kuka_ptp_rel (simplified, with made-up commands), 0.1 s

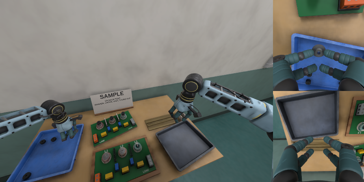R joints 72 73 -64 117 90 -100 -52, 415 -304 176, 0 0 -100, -10 100 0, 24, tips 19 -20 131, 19 20 131, -19 20 131, -19 -21 131. L joints 96 56 -113 91 -87 72 -133, 507 310 56, 1 0 -100, -97 -23 -1, 19, tips 19 18 109, 19 -17 109, -19 -10 106, -19 10 106. Torso joints 653. Base. Camera 140 -16 590, 80 -15 -58, -19 -98 0

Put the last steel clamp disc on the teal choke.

L: PTP_REL {A1 0.07, A2 -1.13, A3 0.35, A4 2.86, A5 -0.67, A6 0.20, A7 4.07}
L: GRIP(4.1)
